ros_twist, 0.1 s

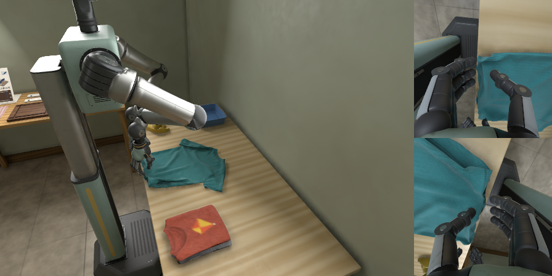R 149 -62 77, 0 1 -100, -93 -37 -1, 26, tips 0 -23 145, 23 21 146, 0 21 147, -23 21 146. L 150 116 67, 1 -1 -100, 100 1 1, 26, tips 0 23 145, 23 -21 147, 0 -21 146, -23 -22 146. Base. Camera 134 -1022 897, 28 77 -57, 94 -34 0

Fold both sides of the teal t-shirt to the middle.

right_twist: {linear: {x: 0.000, y: 0.000, z: 0.000}, angular: {x: 0.00, y: 0.00, z: 0.00}}
right_gripper: {position: 0.039}
right_thumb: {thumb_x: 0.000, thumb_y: 0.000, thumb_z: 0.000}
right_index: {index_x: 0.000, index_y: 0.000, index_z: 0.000}
right_middle: {middle_x: 0.000, middle_y: 0.000, middle_z: 0.000}
right_ring: {ring_x: 0.000, ring_y: 0.000, ring_z: 0.000}
left_twist: {linear: {x: 0.000, y: 0.000, z: 0.000}, angular: {x: 0.00, y: 0.00, z: 0.00}}
left_gripper: {position: 0.039}
left_thumb: {thumb_x: 0.000, thumb_y: 0.000, thumb_z: 0.000}
left_index: {index_x: 0.000, index_y: 0.000, index_z: 0.000}
left_middle: {middle_x: 0.000, middle_y: 0.000, middle_z: 0.000}
left_ring: {ring_x: 0.000, ring_y: 0.000, ring_z: 0.000}
cmd_vel: {linear: {x: 0.000, y: 0.000}, angular: {z: 0.00}}
